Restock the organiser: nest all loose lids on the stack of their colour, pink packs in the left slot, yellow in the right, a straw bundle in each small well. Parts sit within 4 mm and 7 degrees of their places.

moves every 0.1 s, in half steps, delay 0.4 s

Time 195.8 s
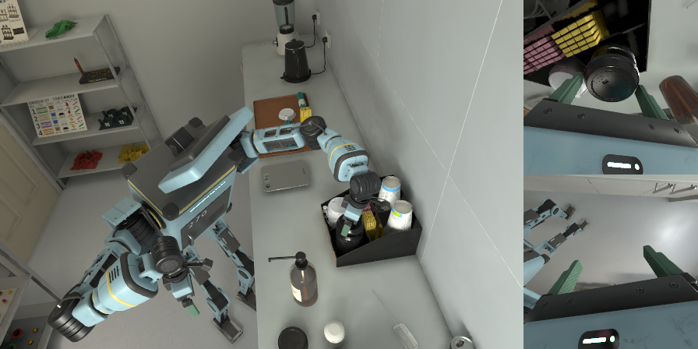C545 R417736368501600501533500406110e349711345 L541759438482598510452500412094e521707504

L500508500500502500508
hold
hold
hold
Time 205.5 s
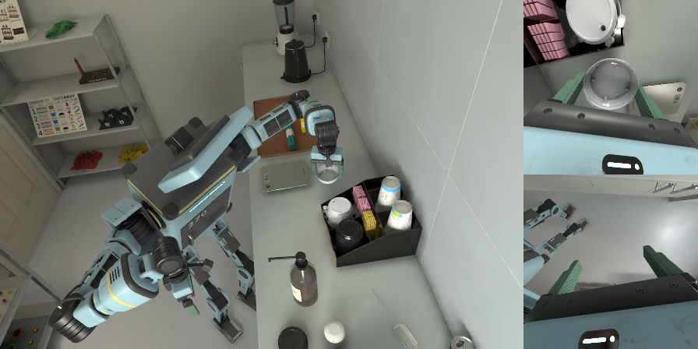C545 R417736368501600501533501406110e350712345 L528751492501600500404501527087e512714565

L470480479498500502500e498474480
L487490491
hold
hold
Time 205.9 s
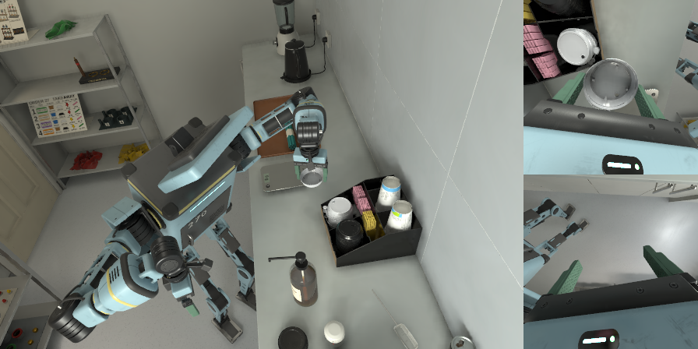C545 R417736368501600501533500406110e350711345 L512739478501600501404501527087e516704552

hold
hold
B498503505
B495508513
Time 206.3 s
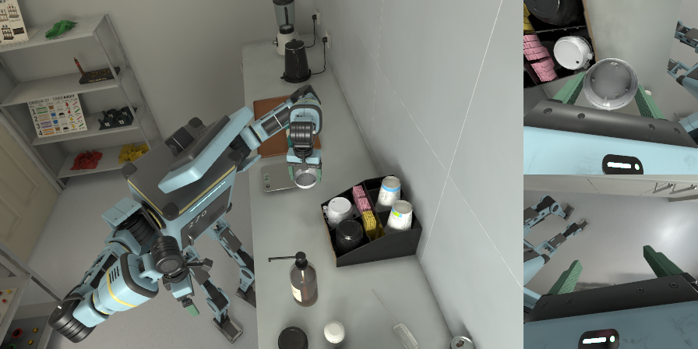C545 R417736368501600501533500406110e350711345 L508736475500600500404500527087e516700550

B490514523
B486519532
B483524540
B480528546
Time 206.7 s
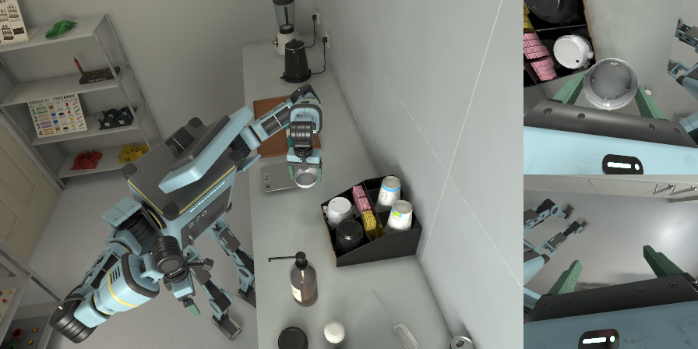C545 R419736369501600501534501406110e351711346 L508736476500600500403500526087e516700551

B478531551
B476533554
B475534556
B475534557
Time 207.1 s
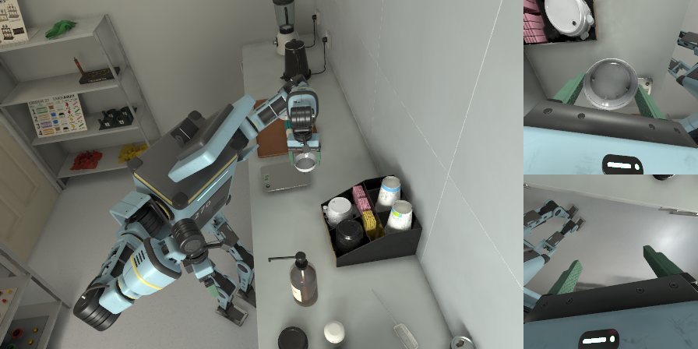C545 R431736384501600501544501410110e364711352 L509736500500600500401500516087e510700572

B475533557
B476532554
B479529549
B481526544
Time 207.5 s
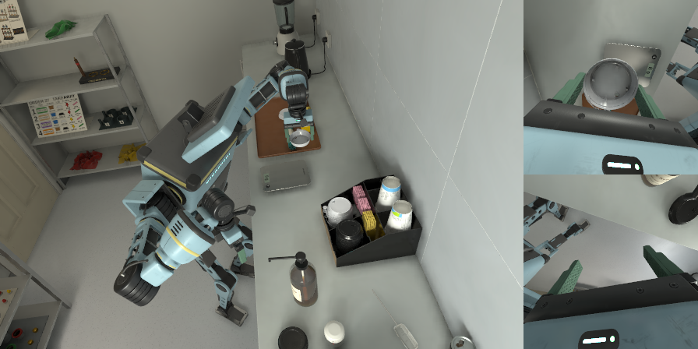C545 R448736410500600501558500419110e386711367 L506736538500600500400500499087e495700607

B484522538
B488517529
B492512520
B496507510
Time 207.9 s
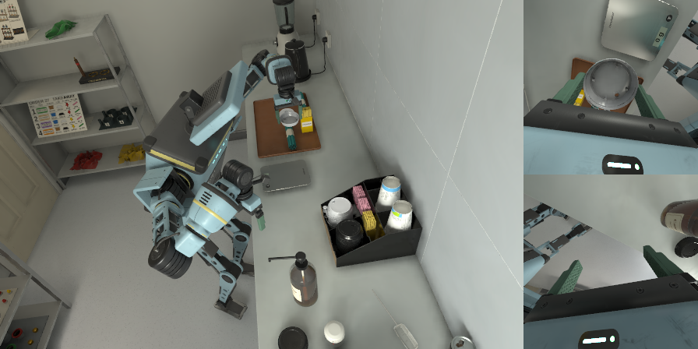C545 R460736437500600501570500429110e406711385 L496736572500600499401500483087e474700640

B499503504
B501504506
B501509513
B500515520
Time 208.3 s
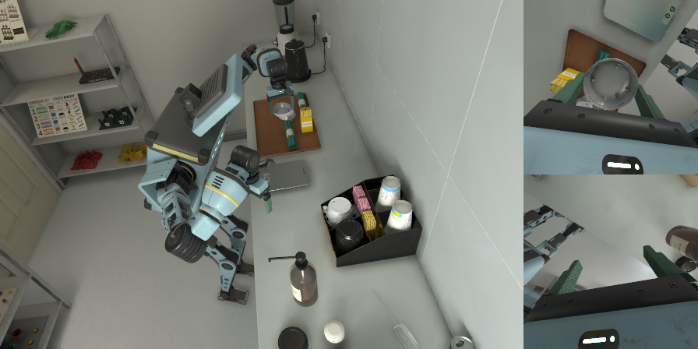C545 R464736451500600501576500435110e416711397 L490736589500600499403500475087e460700657

B500521527
B500525533
B500528538
B500531543
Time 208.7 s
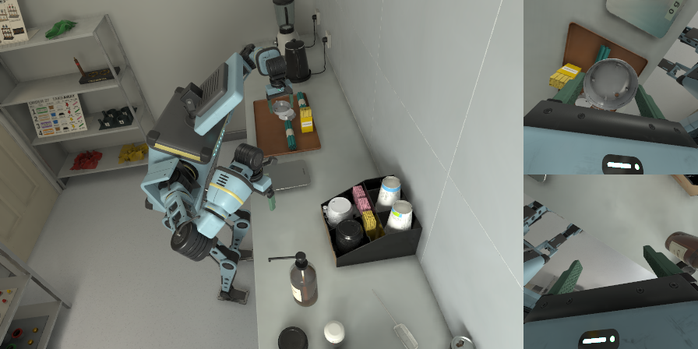C545 R467736455500600501578501437110e420711400 L489736593500600500404500473087e457700661

B500534546
B500535548
B500536549
B500537550
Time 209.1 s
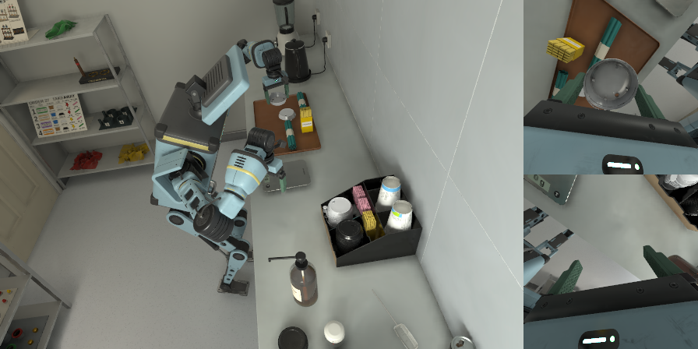C545 R477736476500600501584501445110e435711414 L484736615500600500407500463087e447700677

B500536549
B500535548
B500533545
B500530542
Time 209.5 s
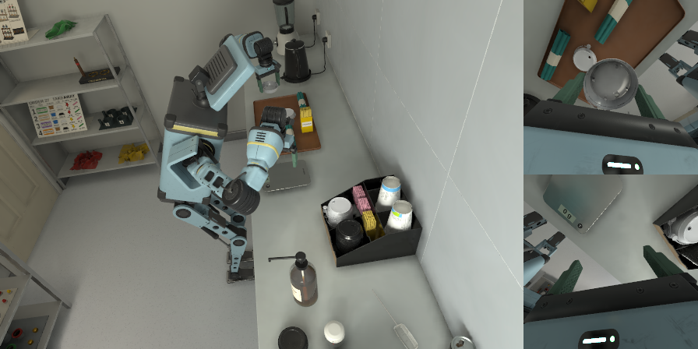C545 R487736506500600501591500458110e455711438 L474736645500600500414500449087e428700700

B500527537
B501524532
B501519526
B500514520
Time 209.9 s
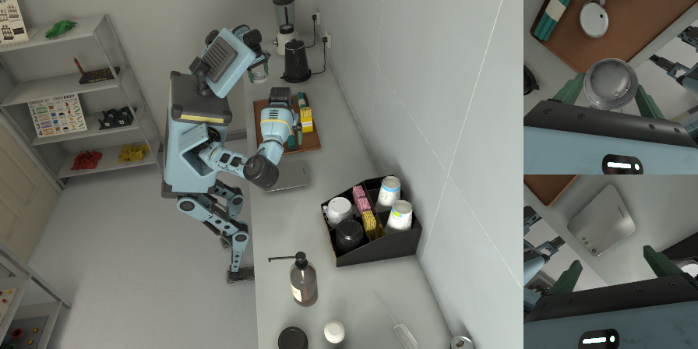C545 R493736536500600501596500472110e471711465 L460736672500600500422500438087e406700720

B500509513
hold
hold
hold
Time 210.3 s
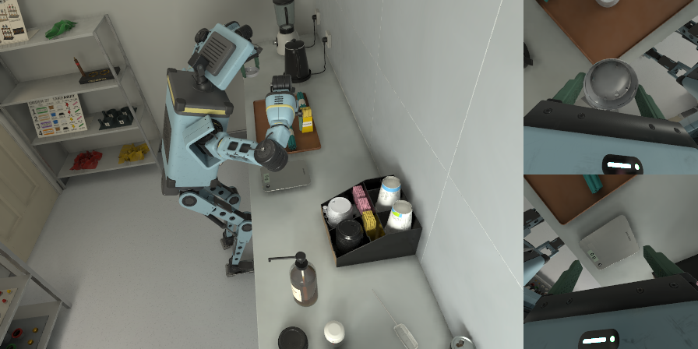C545 R495736556500600501598500481110e480711484 L449736688501600500428500431087e390700732

hold
hold
hold
hold
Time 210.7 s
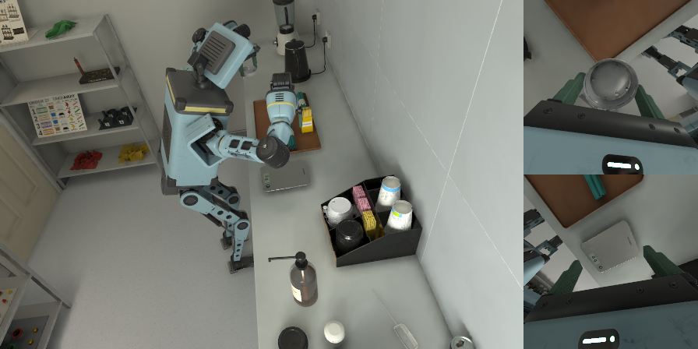C545 R495736558500600501598500482110e481711489 L447736690500600500429500430087e386700734

hold
R499498508506500503500 L509496489496494498500
R498496518513500507500 L519490476488488495500
R499496532525500515500 L535484457479480492500
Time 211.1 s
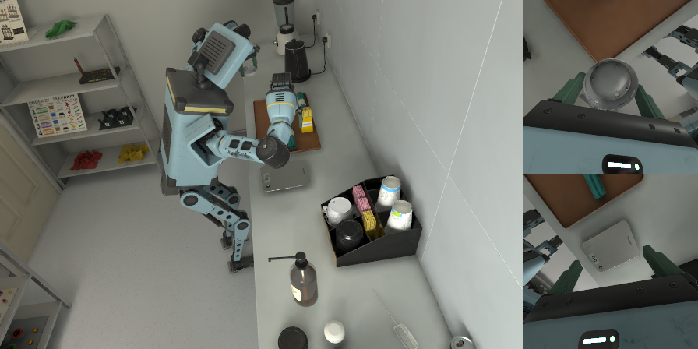C545 R495736559500600501598500482110e481711488 L447736690500600500429500430087e386700734

R499494548536498520500 L549476439471472491500
R498490558546498523500 L562470424463464490500e527484489
R497486566552498526500 L570464413457460489500
R497484570555498528500 L572462409453458489500
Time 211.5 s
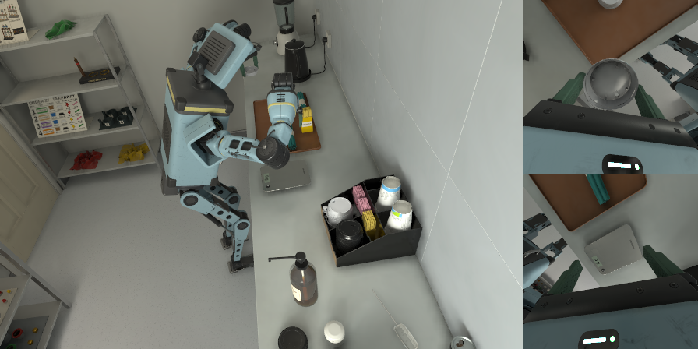C545 R495736561496600508598506483110e481712488 L450734687503600494434498425087e387700734

R497482570555500528500 L572462407450458493500
R497480568555500528500 L570460407448460497500e536494486
R499478566555498528500 L568458407446462498500e536494484
R499478564555498528500 L566458408445466502500e538502486
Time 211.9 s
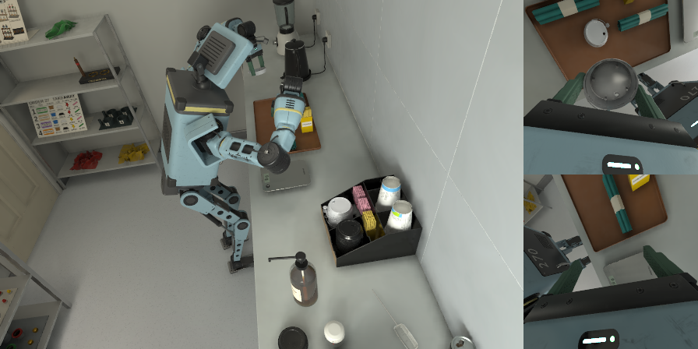C545 R494733575478589541596528490110e481717487 L464728669515594469455479413087e394697731

R499478564555500528500 L564458410445468504500e540504484
R501476562555500528500e507546511 L557460420449472505500e536502484
R502476561555500528500 L545466432455478505500e534506485
R502474561555500528500 L531474451467486505500e523504490
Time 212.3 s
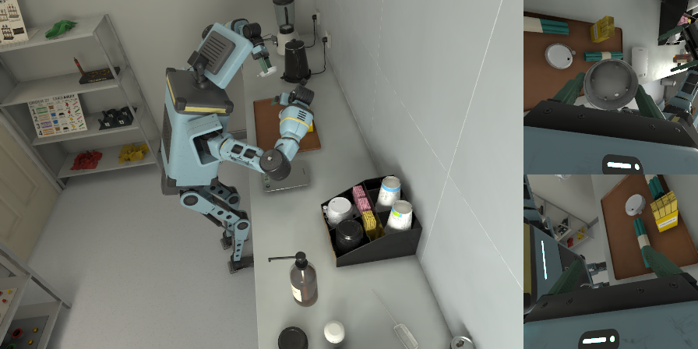C545 R494729589462558572587548507110e482725486 L479719649529576443481446418087e402696728

R502476559555500528500 L519486470480492502500
R502476559555500528500 L509494487490496501500
R504476555553500528500
R505476547548500525500
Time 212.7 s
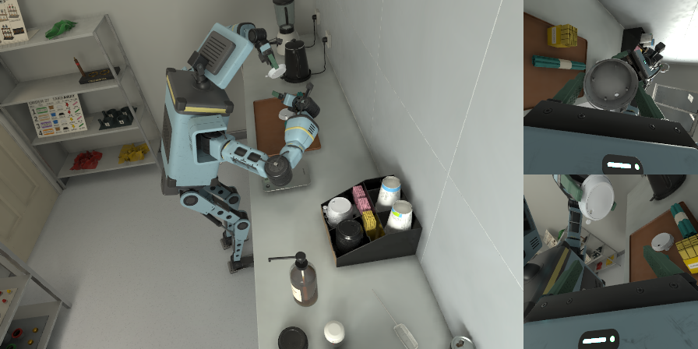C545 R494723603454516587576557530110e484735489 L490711632539555426498420440087e411696724

R504480539542502521500
R503486528531502515500
R500494516519500510500
R499496506510500505500
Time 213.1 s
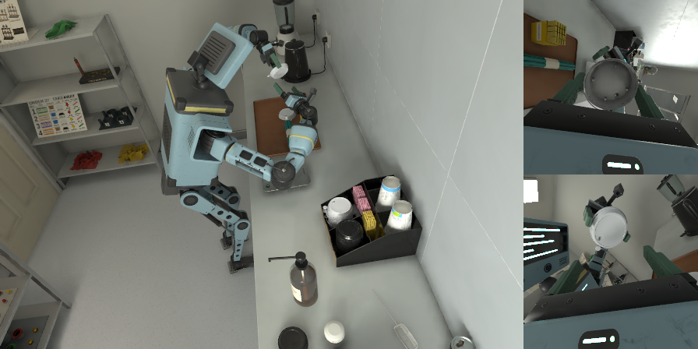C545 R495718615455471584565555553110e486754501 L492710630540550423500416445087e413697723

hold
hold
R500500500
R500500502500500500497
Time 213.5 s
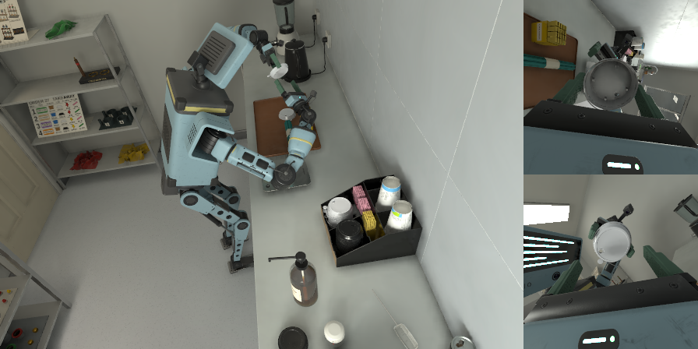C545 R496716620459450577560549563110e485768513 L491710630540550423500416445087e413697723

R497496506
R495492514
R492486523
R489482531
R486478535
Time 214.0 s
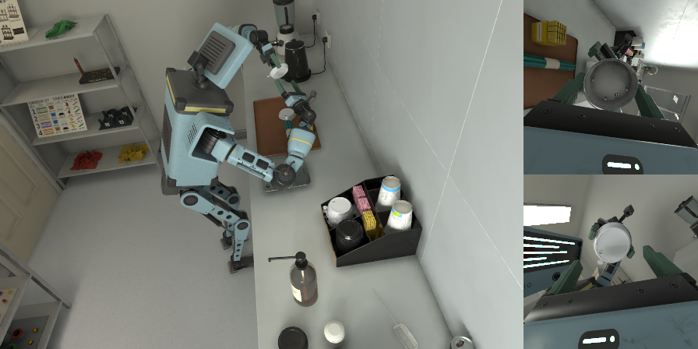C545 R496716620460450577560549563107e485768513 L491710630540550423500416445087e413697723

R484478535
R487482529
R490486521
R493490513
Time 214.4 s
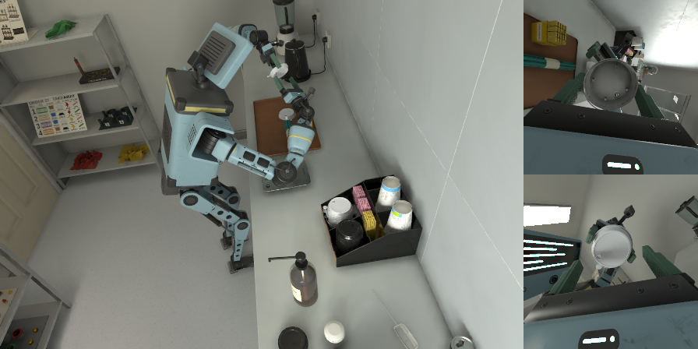C545 R494713625460450576560549564107e486768517 L491710630540550423500416445087e413697723

R495494508
hold
hold
R500500500500500500497
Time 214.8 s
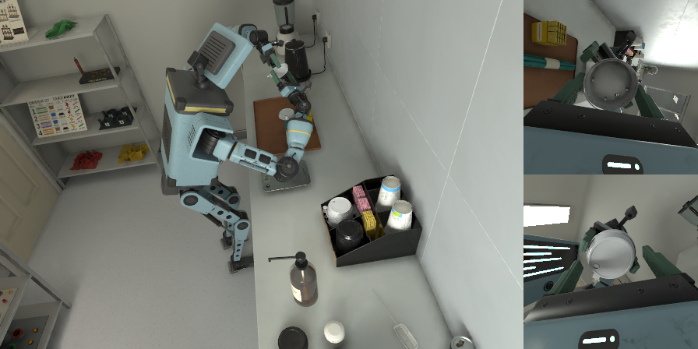C545 R491709631460450576560549564107e489766523 L491710630540550423500416445087e413697723

R500500500500500500496
hold
R500500500500500500497
hold
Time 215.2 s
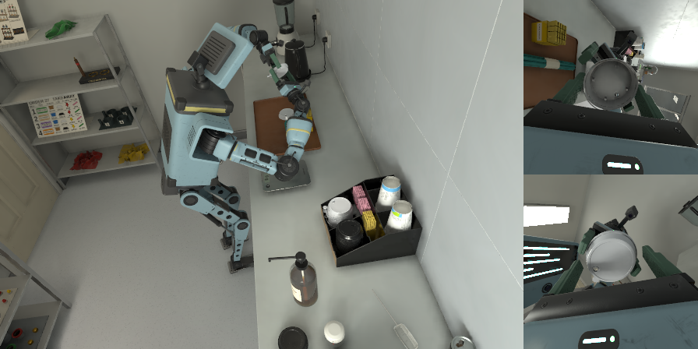C545 R491708632460450577560549564107e489766523 L491710630540550423500416445087e413697723

R500500500500500500497
hold
R500500500500500500497
hold
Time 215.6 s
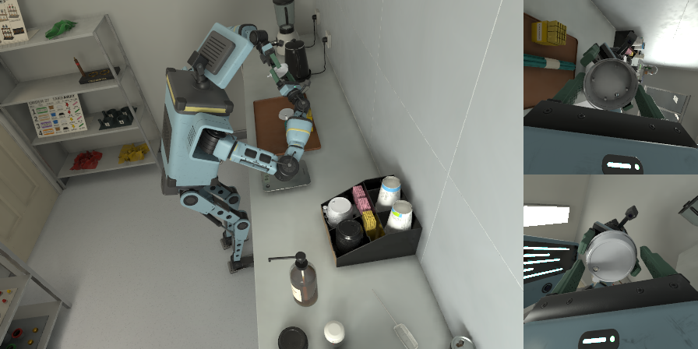C545 R491708632460450577560549564100e489766524 L491710630540550423500416445087e413697723

R500500500500500500497
hold
R500500500500500500497
hold
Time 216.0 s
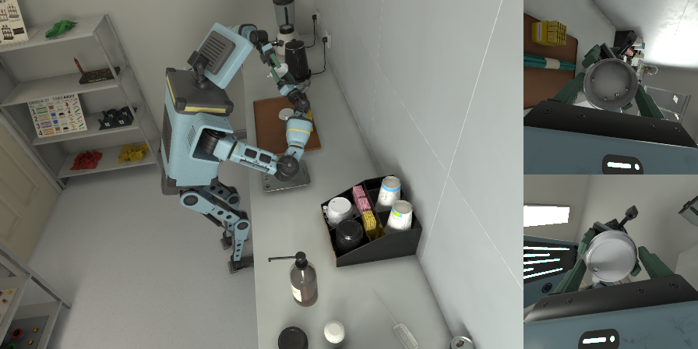C545 R491708632460450577560549564094e489766524 L491710630540550423500416445087e413697723

hold
hold
hold
hold
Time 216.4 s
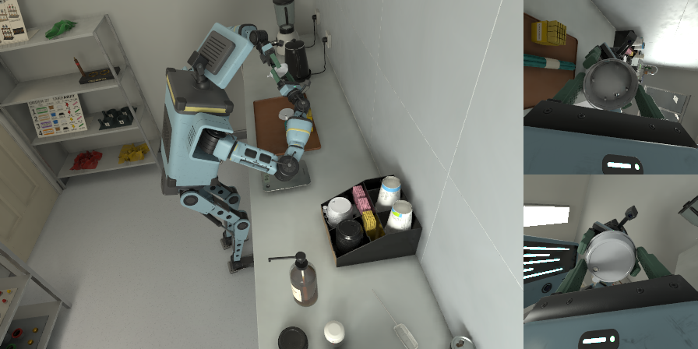C545 R491708632460450577560549563089e489766524 L491710630540550423500416445087e413697723

R500500500500500500497
R500500500500500500496
R500500500500500500509
R500500500500500500497
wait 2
R500500500500500500496
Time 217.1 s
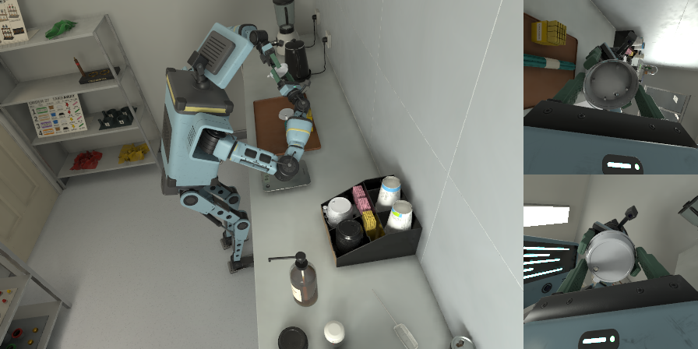C545 R491708633460450577560549563086e489766523 L491710630540550423500416445087e413697723

R500500500500500500509
R500500500500500500497
R500500500500500500509
R500500500500500500509
hold
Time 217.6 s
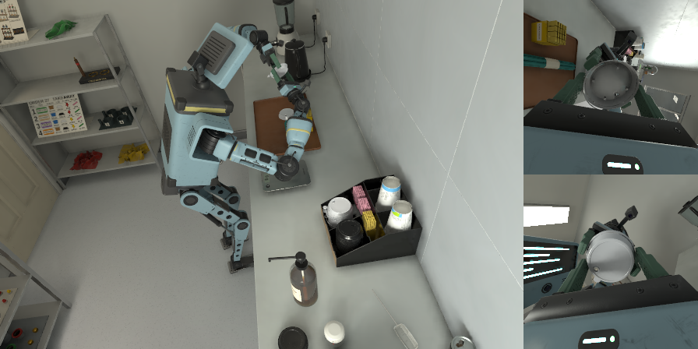C545 R491708633460450577560549563084e489766524 L491710630540550423500416445087e413697723

hold
hold
hold
L500500500500500500523
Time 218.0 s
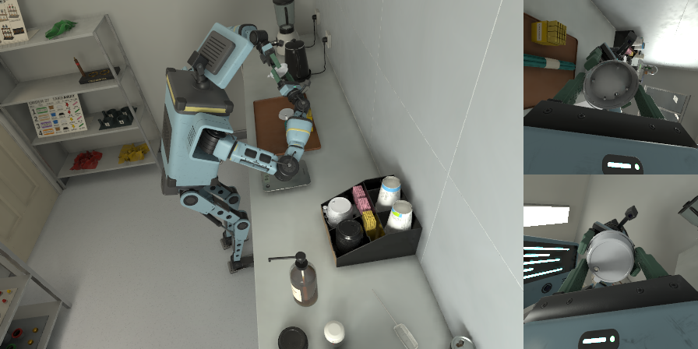C545 R491708633460450577560549563085e489766524 L491710630540550423500416445087e413697723

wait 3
R502502496 L498498504
R505504490 L495494510
R510510477496498498500 L490488519
R517518458490498497500 L483482530
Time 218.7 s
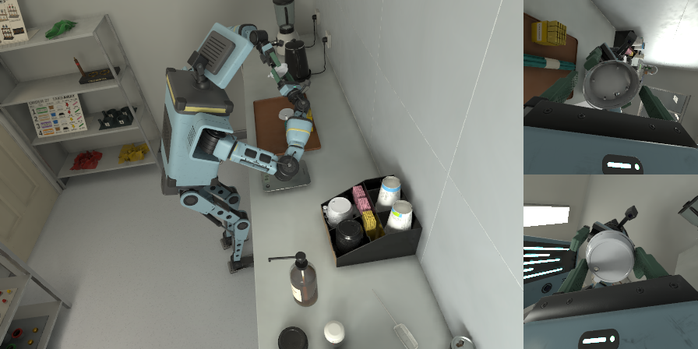C545 R491708633460450577560549563085e489766524 L491710630540550423500416445110e413697723

R523526436480498496500 L473486543506498503500
R527534416471496493500e492440401 L464496557513498509500e458492516
R529536400461494490500 L455514568522498516500e454486513
R530538391457496491500 L446536577532498521500e454490513
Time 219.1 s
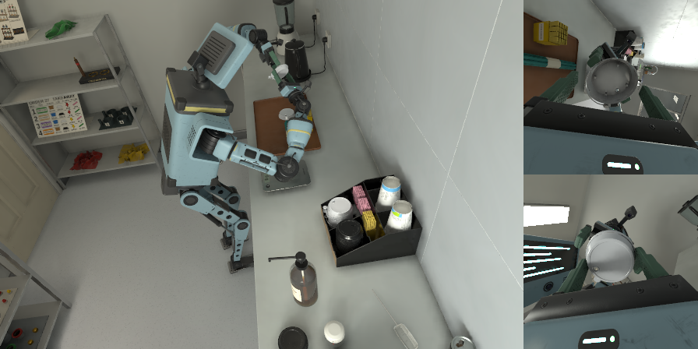C545 R492709630459451577560549563085e489766521 L490709632540550423500416445110e411697724

R530538387453498491500 L439548582538498524500e459490510
R530540387453498491500 L437554584541496527500e465498510
R532538387453498489500 L435558586543494529500e475506509
R534540387453498489500 L432560587545494529500e473504509
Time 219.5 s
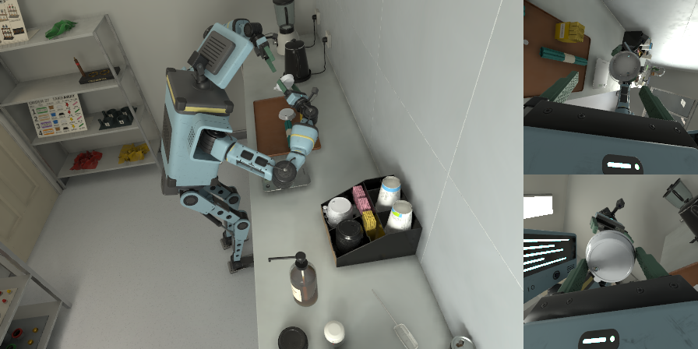C545 R498716613456470584561559553085e486754501 L483708644538560429506422438110e402696728

R534540385453500491500 L430556587545496529500e477508510
R535540383453502491500 L431554585545496527500e481514510
R535540383453504489500 L435552582544494525500
R537538383453504489500 L442544572538494522500
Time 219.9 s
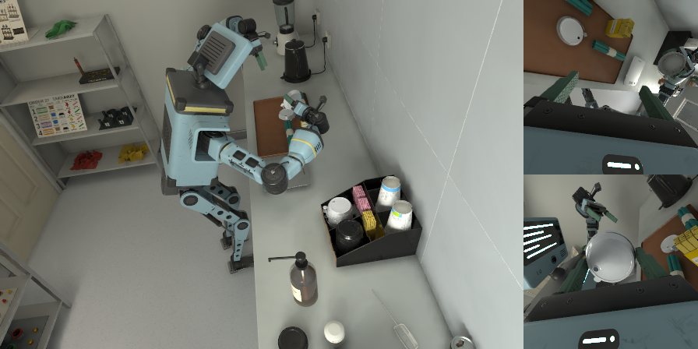C545 R504724587454503589565570531085e478740483 L469719662526584452521446418110e394696731

R537538383455504489500 L456534556530496517500
R537540381453506489500 L470524539521498512500
R539538381453508487500 L484512522511500507500
R539538379453508485500 L493504509506500503500
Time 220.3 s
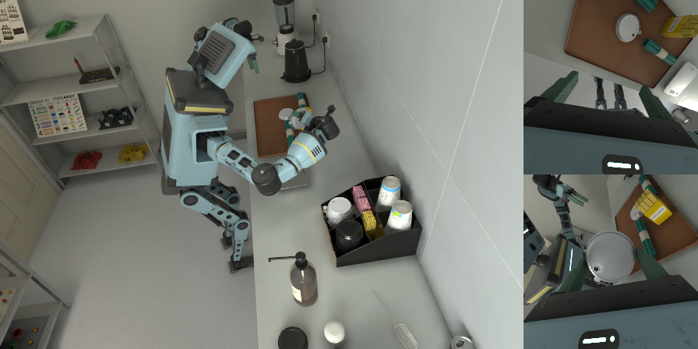C545 R511733561457537583570571504085e472732476 L455731681510598483531481407110e388699733

R539536379455508485500
R539536377455510485500 L500500498
R541536378455510485500
R541534378456510483500
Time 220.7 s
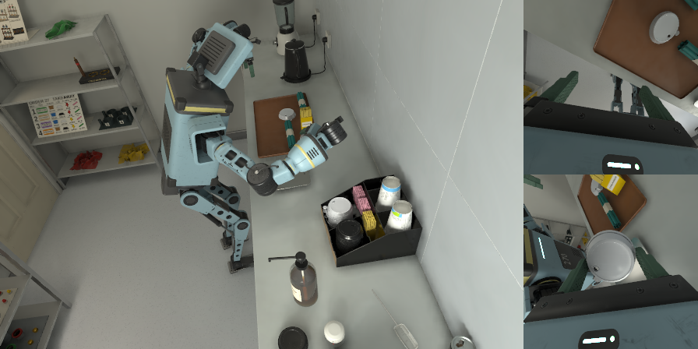C545 R519741535466566567574563477085e469729473 L448736690501600499534499406110e386700734

R541534378456512481500
R541532376456512481500
R541530382458510481500
R537526397464510482500
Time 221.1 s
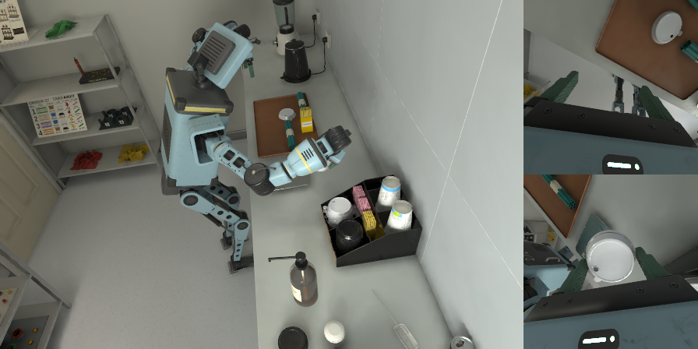C545 R527748508478587544577544453085e468727472 L447736690501600500534500406110e386700734

R531520421471508485500
R522514448481504490500
R513508471487500493500
R507504491494500497500
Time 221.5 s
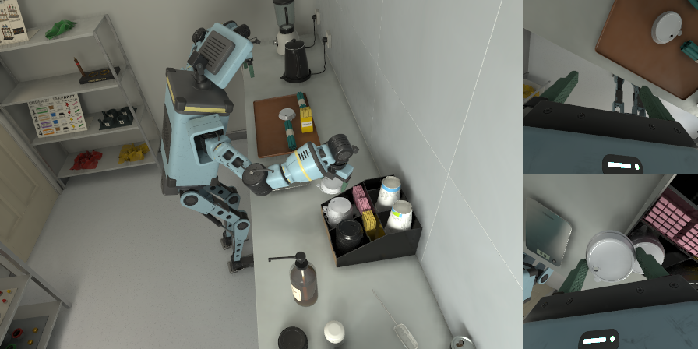C545 R534755481492598516575517436085e466727471 L447736690501600500534500406110e386700734

hold
hold
hold
hold
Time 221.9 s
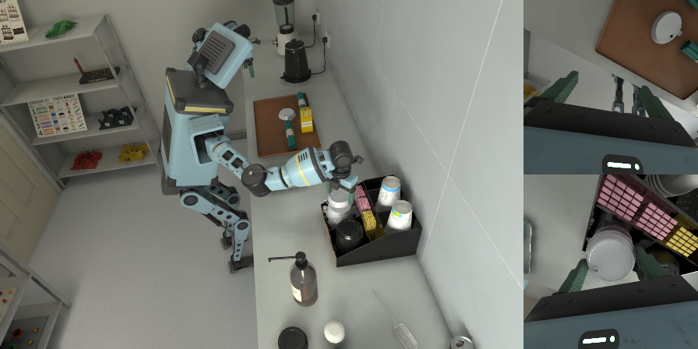C545 R539758468500600501572500431085e465727470 L447736690501600500534500406110e386700734

R500506500500500500510
R500512500500500500504
R498520500
R496528500
R496532500
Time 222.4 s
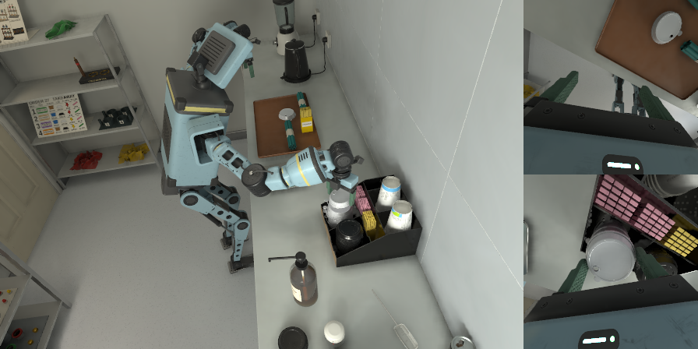C545 R539758468500600500572500431085e466727470 L447736690501600500534500406110e386700734

R498530500
R500524500
R500520500
R500516500
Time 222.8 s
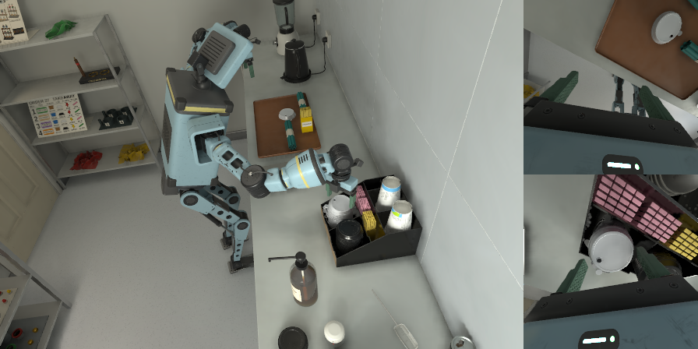C545 R539763468500600500572500431089e464728469 L447736690501600500534500406110e386700734

R498512500
R500512500
R500510500500500500512
hold
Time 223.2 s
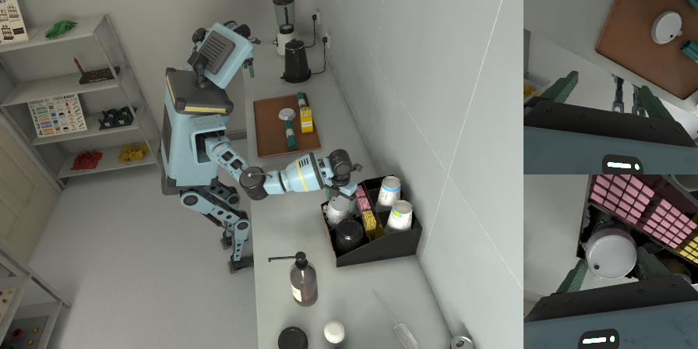C545 R538768468500600500572500431089e463729469 L447736690501600500534500406110e386700734

R500504500
hold
hold
hold
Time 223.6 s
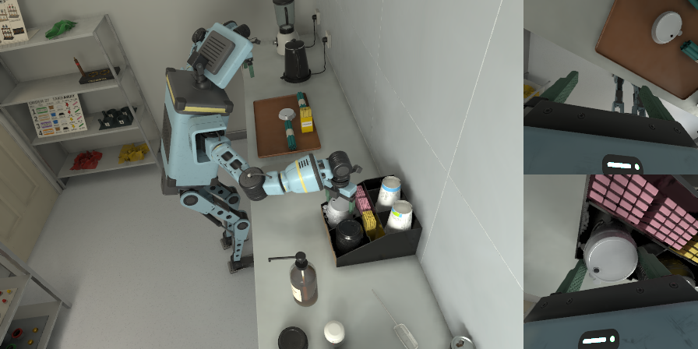C545 R538770468501600500572499431095e462729468 L447736690501600500534500406110e386700734

hold
hold
R500498500
R500496500500500500497
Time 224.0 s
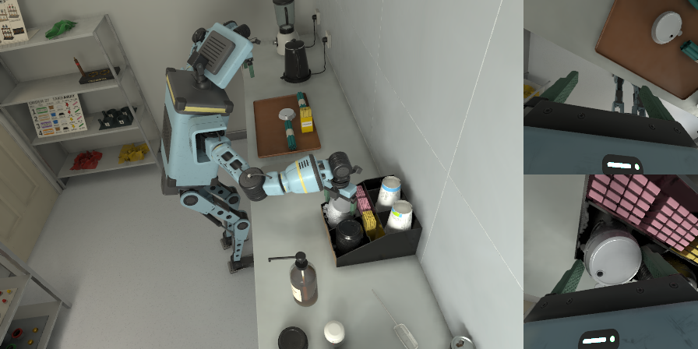C545 R538770468500600500572500431101e462729468 L447736690501600500534500406110e386700734

R500496500
R500498500502500500497
hold
R500500500500500500497
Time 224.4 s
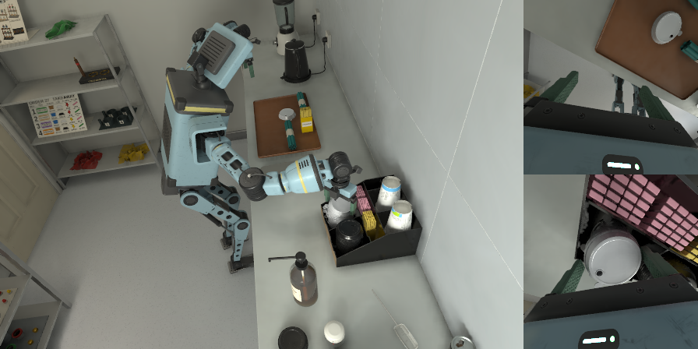C545 R538770468500600500572500431101e462729468 L447736690501600500534500406110e386700734

hold
R500500500500500500497
hold
hold
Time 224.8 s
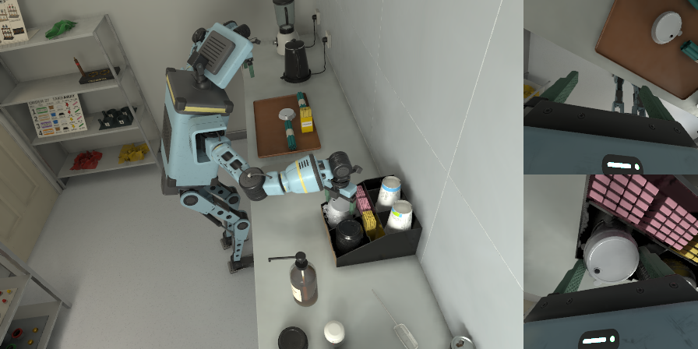C545 R538770468500600501572500431092e462729468 L447736690501600500534500406110e386700734

hold
R500500500500500500497
R500500500500500500496
R500500500500500500509
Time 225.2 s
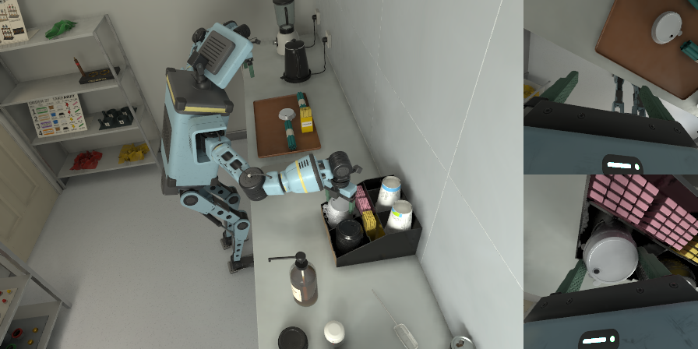C545 R538770468500600500572500431090e462729468 L447736690501600500534500406110e386700734

R500502500500500500497
hold
hold
R500502500500500502496
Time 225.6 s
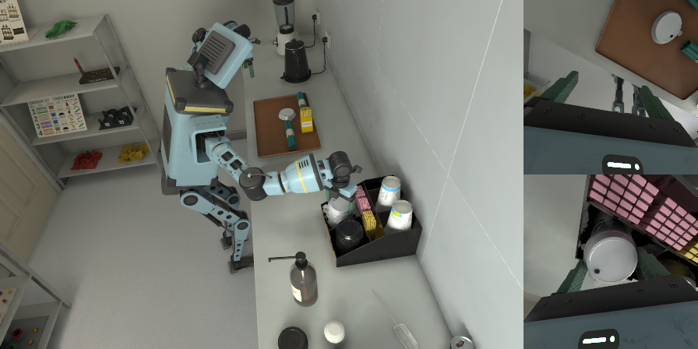C545 R538769468500600500572500431087e462729468 L447736690501600500534500406110e386700734

R500502500500500502509
hold
hold
hold
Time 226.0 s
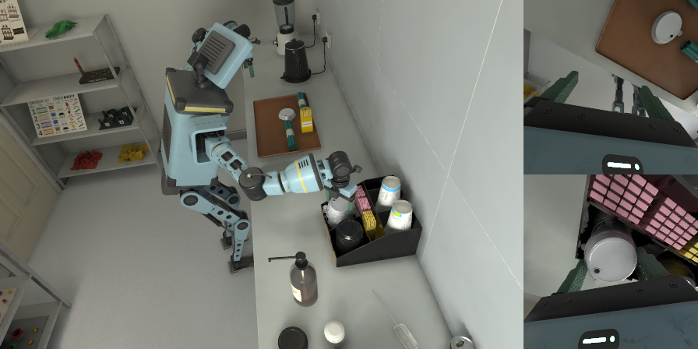C545 R538769468501600500572500431086e462729468 L447736690501600500534500406110e386700734

hold
R500494500
R498486500
R498482500
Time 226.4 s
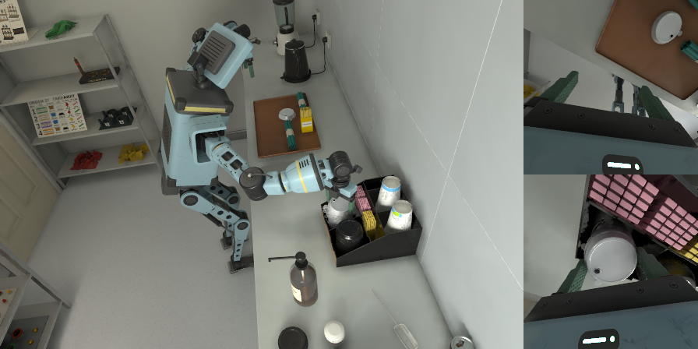C545 R538769468500600500572500431086e463729468 L447736690501600500534500406110e386700734

R498484500
R498490500
hold
hold
